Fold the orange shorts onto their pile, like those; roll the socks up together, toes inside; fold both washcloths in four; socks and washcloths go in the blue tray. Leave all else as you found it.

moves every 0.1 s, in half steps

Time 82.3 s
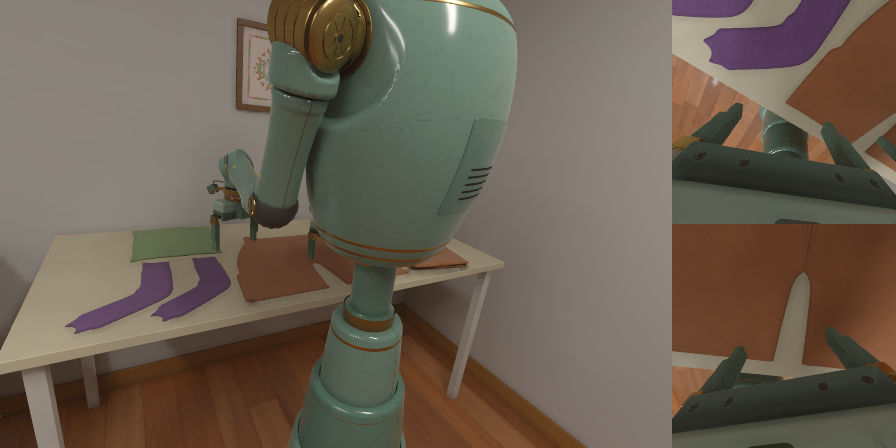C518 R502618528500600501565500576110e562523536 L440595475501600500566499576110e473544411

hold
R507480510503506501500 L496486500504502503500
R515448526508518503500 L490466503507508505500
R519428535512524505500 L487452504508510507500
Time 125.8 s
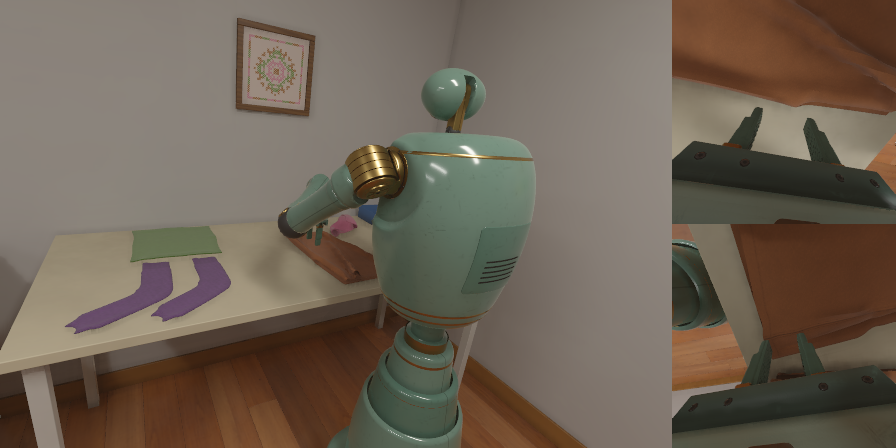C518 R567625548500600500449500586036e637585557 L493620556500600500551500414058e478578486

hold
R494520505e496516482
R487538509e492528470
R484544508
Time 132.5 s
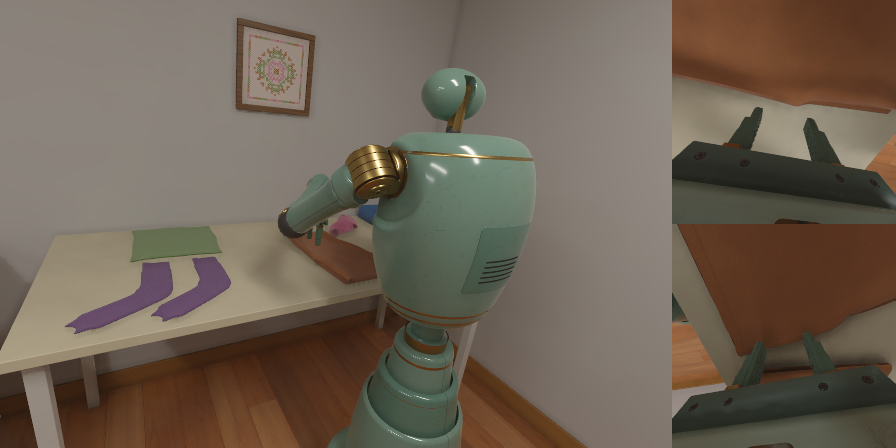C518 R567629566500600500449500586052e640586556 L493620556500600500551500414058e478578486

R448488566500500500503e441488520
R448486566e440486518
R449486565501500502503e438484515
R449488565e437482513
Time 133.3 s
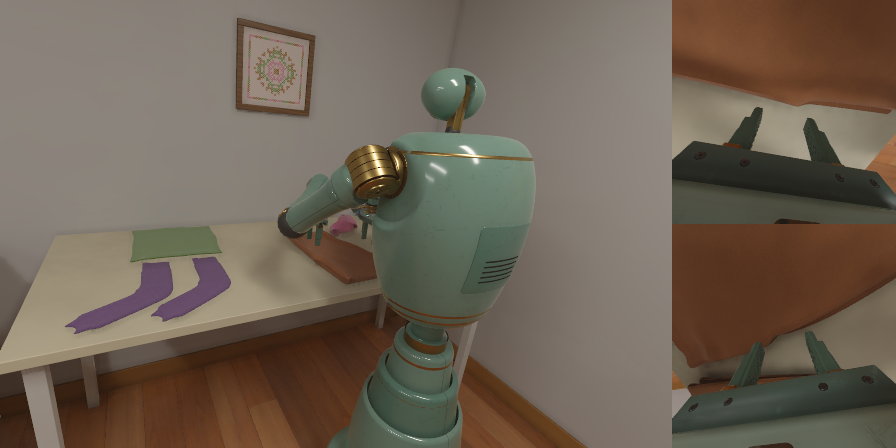C518 R551625588500600500449501586058e618580561 L493620556500600500551500414058e478578486

hold
R499512503497498508497 L503516501500500500497
R498524505494494514493 L505534502500500500493
R501528506491494518500 L510540502
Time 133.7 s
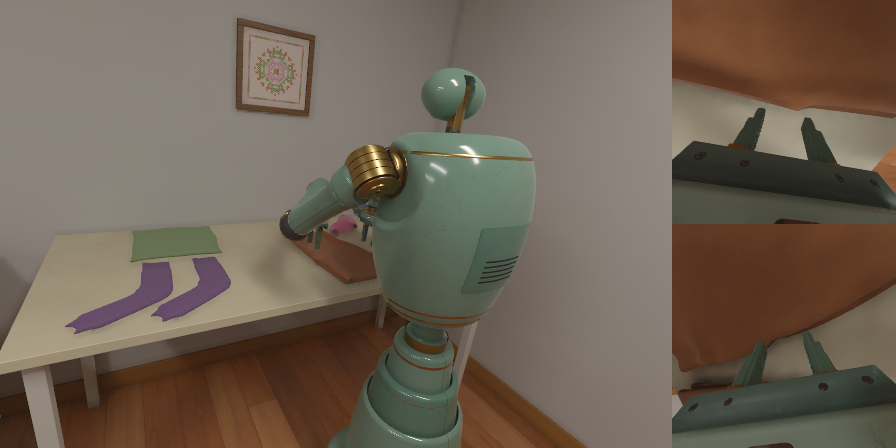C518 R550628588493600496447500585051e619581560 L494625556500600500551500414051e479579486

R501528506491494518496 L509540500500500500496
R498526505492494520500 L507540501
R500526504493494517500 L507540501
R502522504496496511500 L506534499
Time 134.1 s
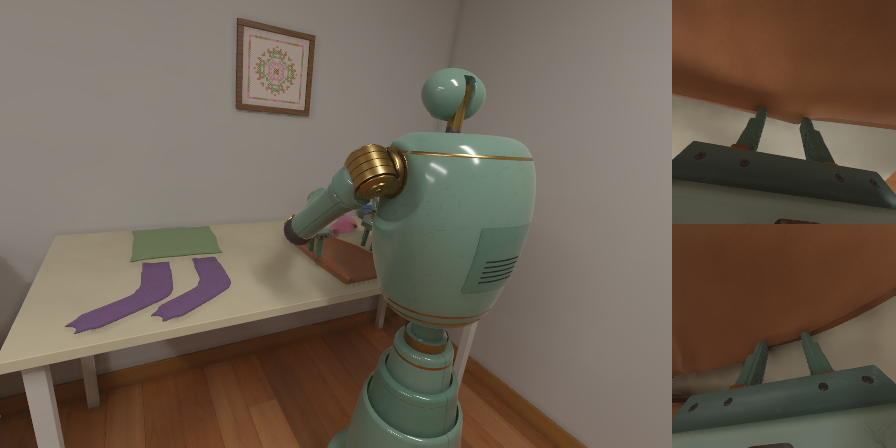C518 R550634590481598489443498582047e623584558 L496634557500600500551499414047e483582486

R500520500 L502526499
R499516498 L500522500
R499516498 L500522500
R500510500 L502514499
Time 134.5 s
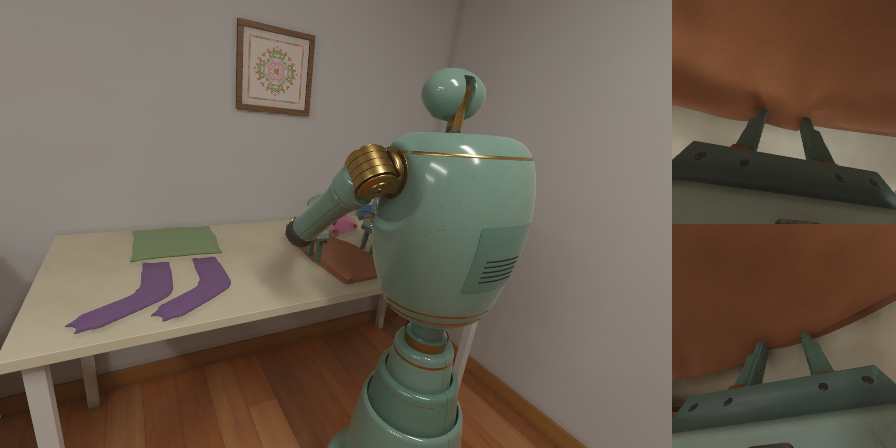C518 R550637590480597489443498582047e623585557 L495638557500600500551500414047e484584485

R502506499
hold
hold
R502506499500500500495 L502506499500500500495
hold
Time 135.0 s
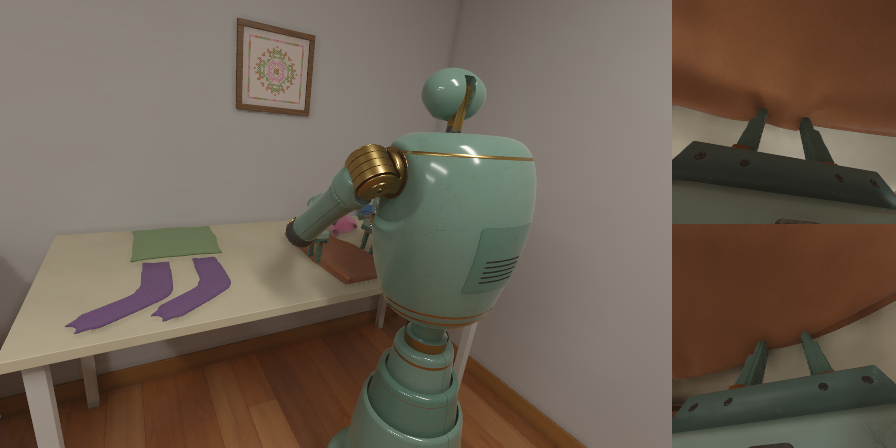C518 R550637589481597489443498582042e622585557 L496638557500600500551500414042e484584485

hold
hold
R500506500502500499497 L500506500500500500496
R500506500502500499497
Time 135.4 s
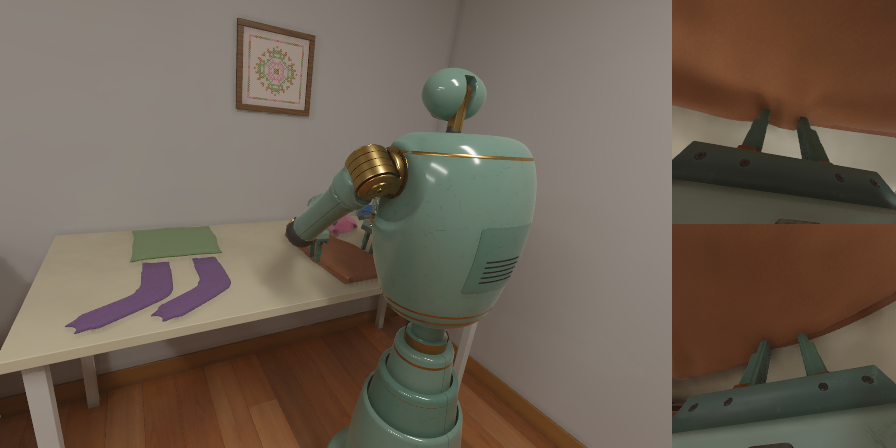C518 R551637589481598489443498582039e622585557 L496638557500600500551501414039e484584485

R500506500501500502495 L499506498499500498495
hold
R501506502500500500496 L500506500500498500496
hold
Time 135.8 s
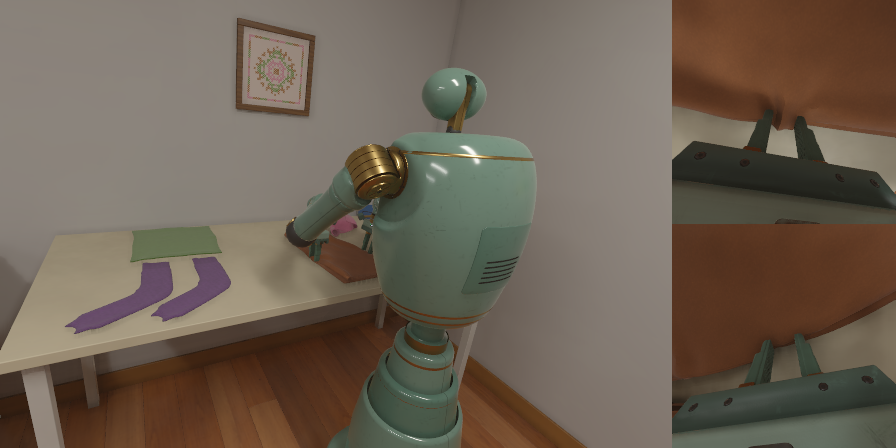C518 R551637589481597488443499582031e622585557 L496638557500600501551501414031e484584485

R500506500502500499496 L499506498500500500495
hold
hold
R498506501501500502496 L499506498498500501496
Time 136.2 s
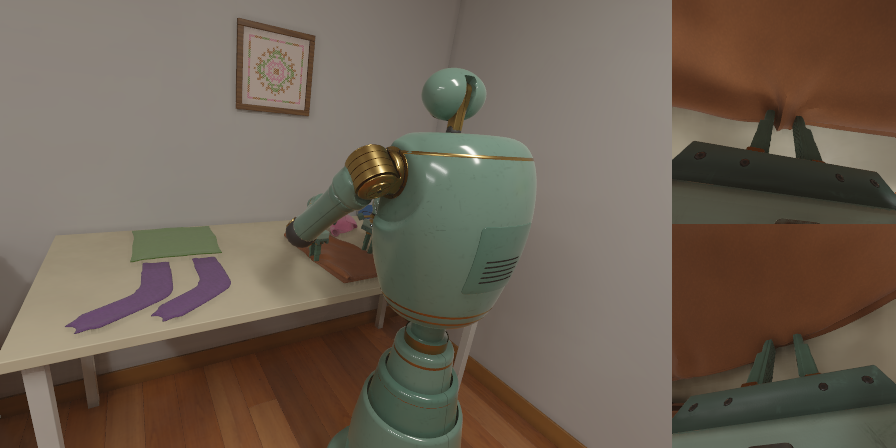C518 R551637589481597489443498582027e622585557 L496638557500600501551501414027e484584485

hold
hold
hold
R500506500502500499496 L499506498499500498495
hold
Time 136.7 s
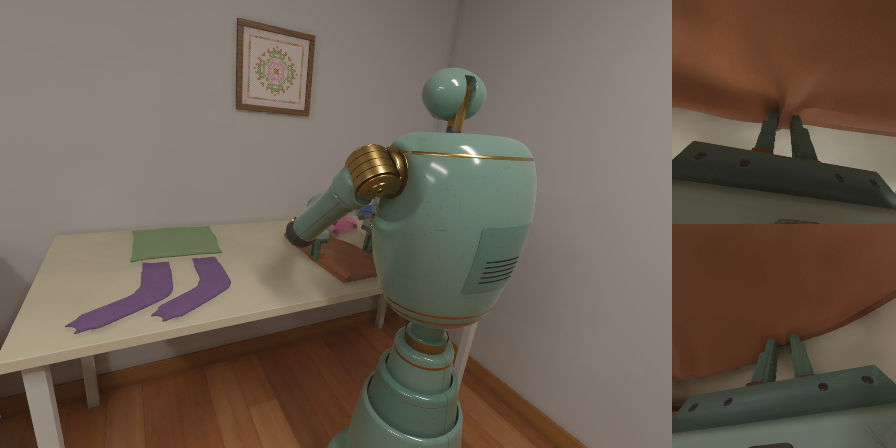C518 R550637589480597489443498582019e622585557 L496638557500600501551501414020e484584485

hold
hold
R500506500500500500495 L499506498498500501495
hold
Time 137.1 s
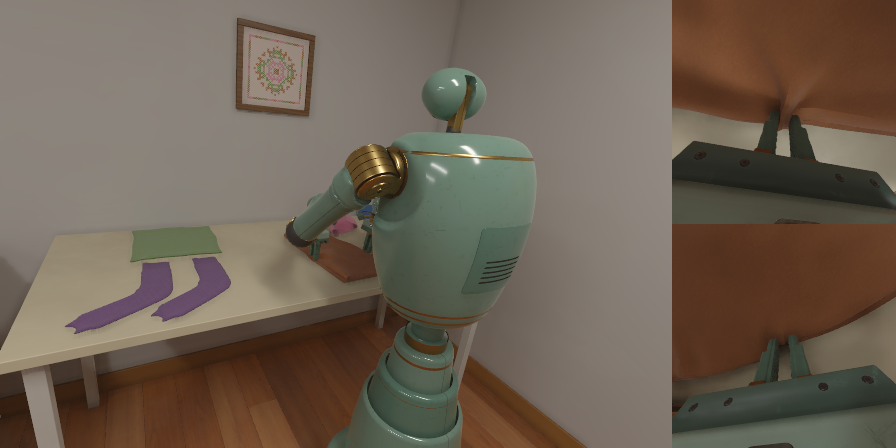C518 R550638590480597489443498582015e622585557 L496638557500600500551500414016e484584485

hold
hold
R502504499502500499496 L502506499500500500495
hold
R500504500 L501508497
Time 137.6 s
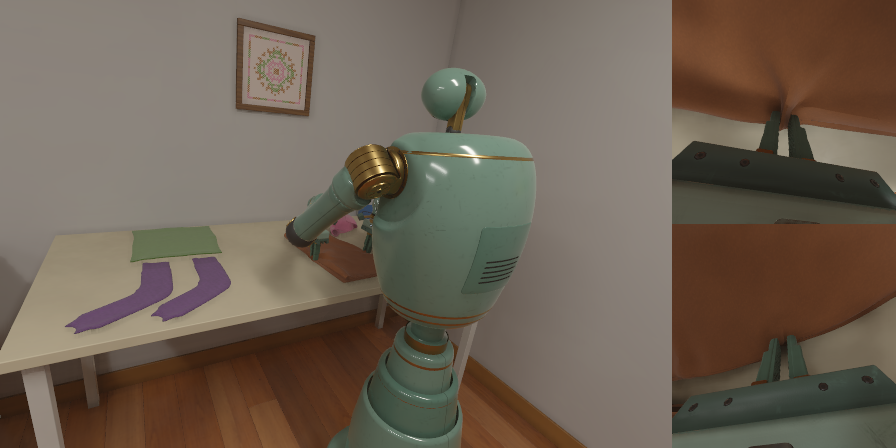C518 R550638589481597489443498582011e623585557 L496638557500600501551501414013e484584485

hold
R500504500500500500497 L499506498499498498495
hold
L501508497
hold
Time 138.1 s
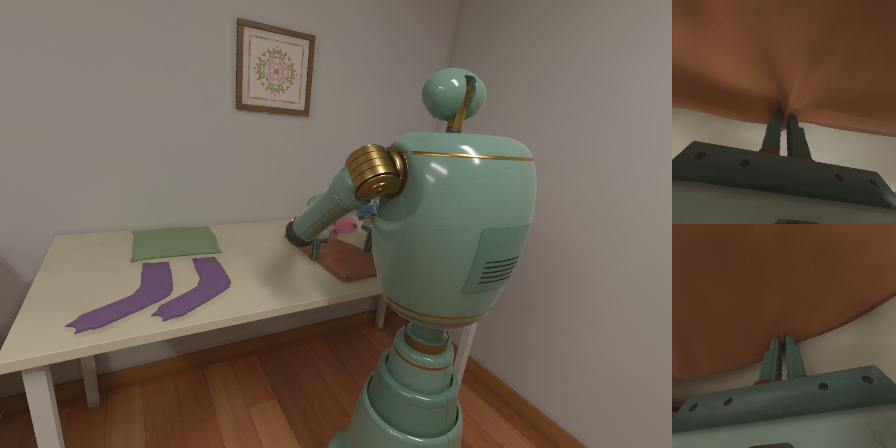C518 R550638589480597489443498582007e623585557 L496638557500600501552500414010e484584485

R502504499500500500497 L501508497498500501497
L499508498498500501497
R502504499499502498504
L501508497
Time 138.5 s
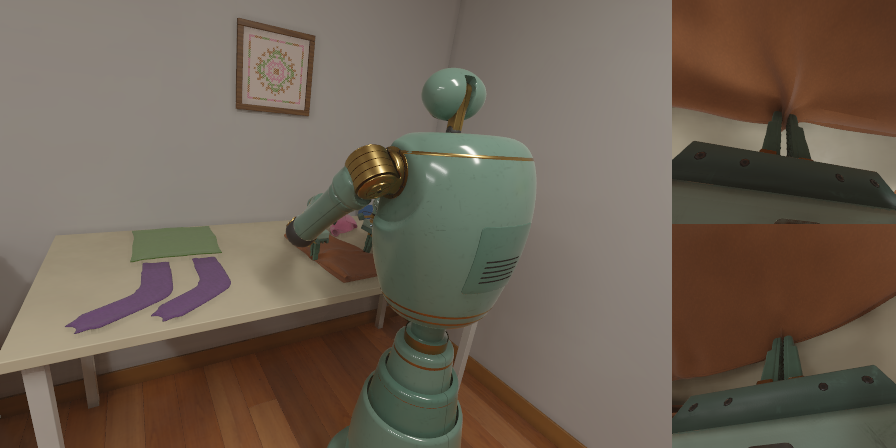C518 R550638589480597489443498582006e623585557 L496638557500600500552500414009e484584485

R500504500500500500497 L501508497500500500497
hold
R502504499502500499505
hold
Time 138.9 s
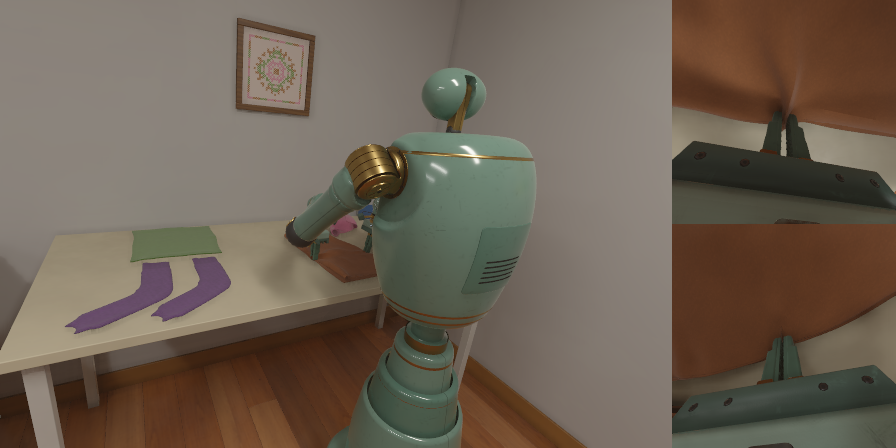C518 R550638589480597489443497582002e623586557 L496638557500600501552501414008e484584485

R500504500499500498497
hold
R502504499499500498505
hold
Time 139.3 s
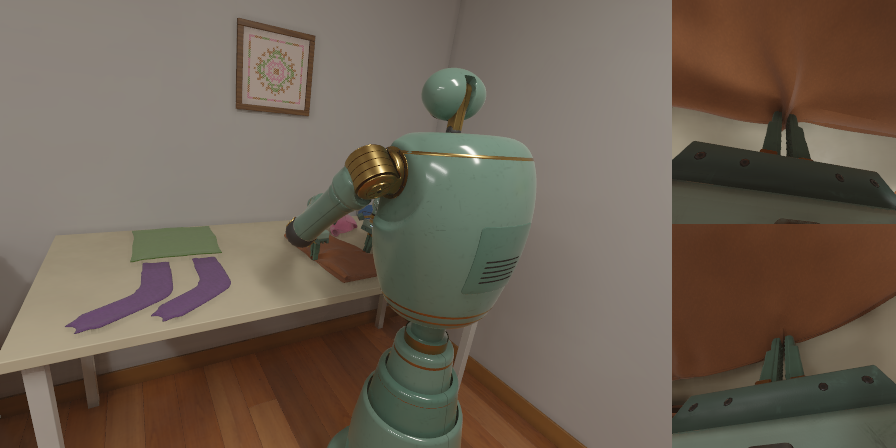C518 R550638589480597489443498582005e623585557 L496638557500600501552501414008e484584485

R500500500500500500497 L500500500500500500500
hold
hold
R500502500500500500505
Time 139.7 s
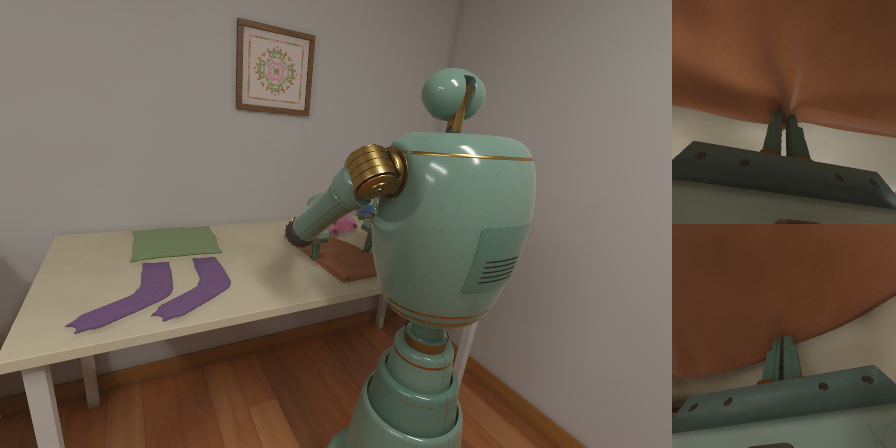C518 R550638590480597489443498582002e623585557 L496637557500600501552501414008e484584485

hold
R500500500500500500497
hold
hold
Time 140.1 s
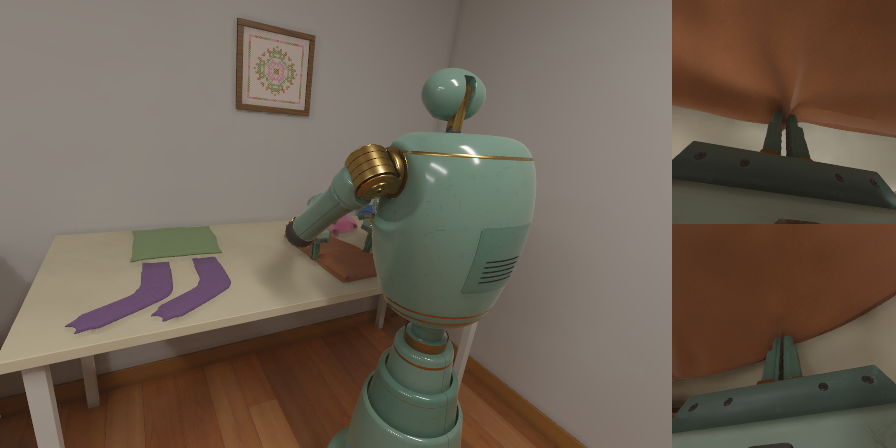C518 R550637590480597489443497582002e623585557 L496637557500600501552501414008e484584485

R502490499501500497500 L500492500
R502474499 L499476498
R503464501503500496500 L499466498
R503462501502500495500 L499464498
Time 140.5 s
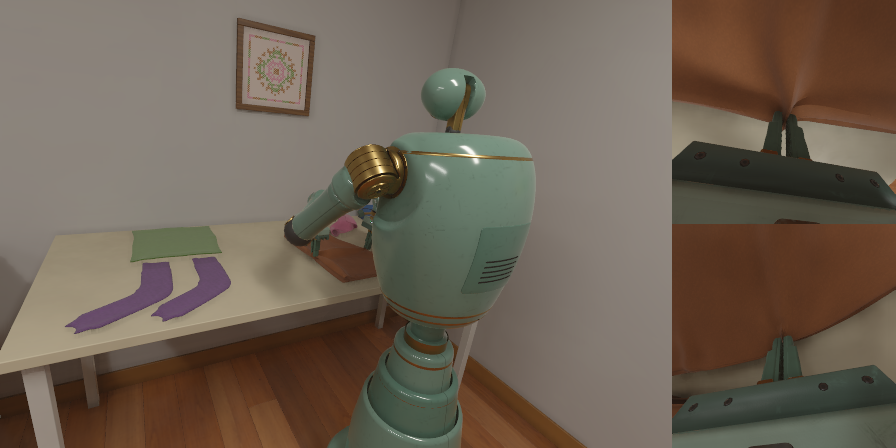C518 R550634590481598490443498582002e623584558 L496634557500600501552501414007e483583485

R500462500 L499462498
R500462500501500497500 L499462498
R503462501503500496500 L500464500
R502462499502500495500 L499466498
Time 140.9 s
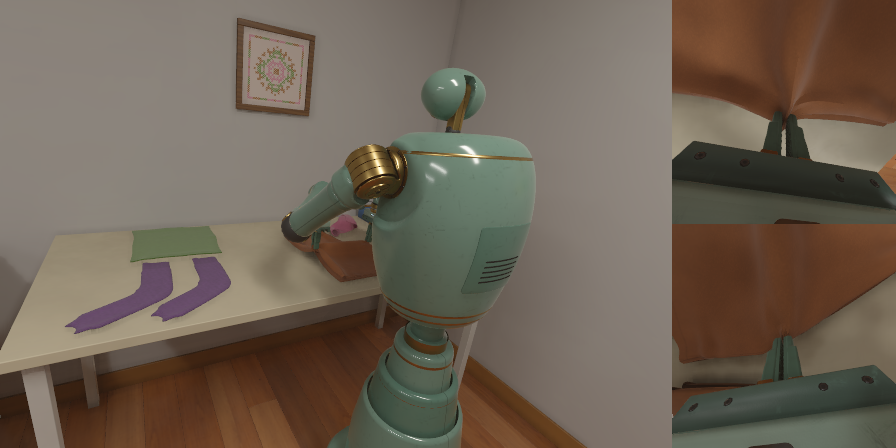C518 R551625590484598491443498582002e623581561 L496625557500600501552501414007e480580486

R502472499 L499474498
hold
hold
L500498500
R500498500
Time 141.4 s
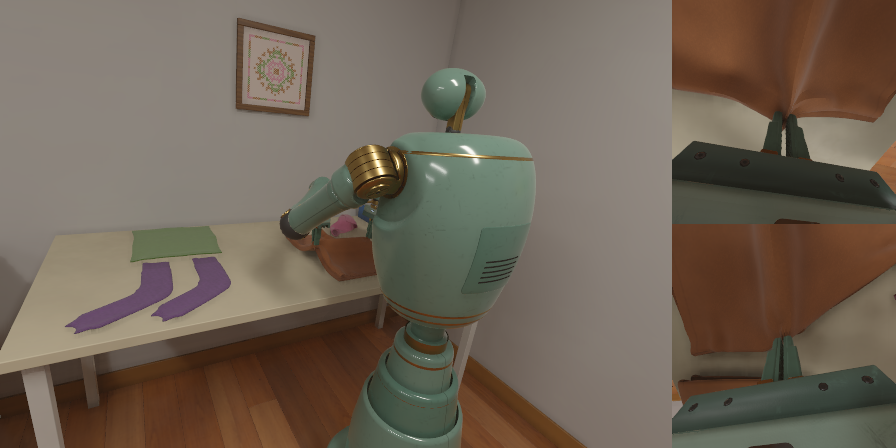C518 R551621590485599492443499582002e623579563 L495622557500600501552501414007e479579487

hold
hold
hold
R496514497 L500510500
R492528493499500503500 L499522498
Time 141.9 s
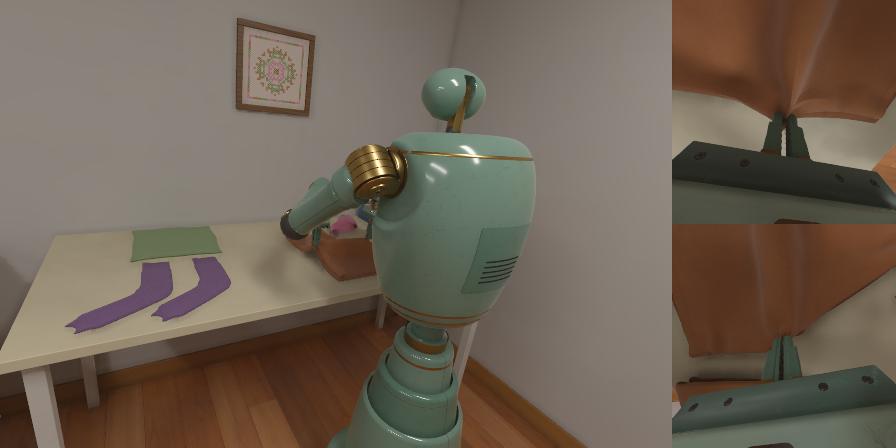C518 R550623590485599491443499582002e623580562 L495624557500600501552501414007e480579487

R489534492497500504500 L501528497
R490532494 L501526497
R490530494500500504500 L502526499
R490532494500500504500 L500526500
